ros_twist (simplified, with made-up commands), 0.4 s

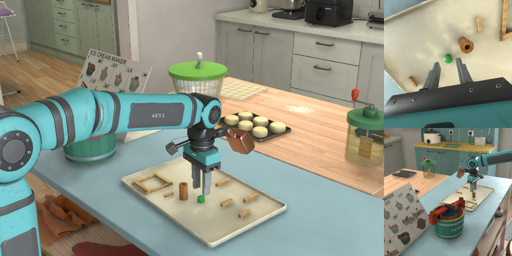R 603 -47 50, 0 1 -100, 34 94 1, 35. Camera -324 -693 691, 75 54 -38, 58 -81 -1

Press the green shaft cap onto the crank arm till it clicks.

twist: {linear: {x: -0.001, y: 0.002, z: -0.006}, angular: {x: 0.00, y: 0.00, z: 0.00}}
gripper: {position: 0.035}
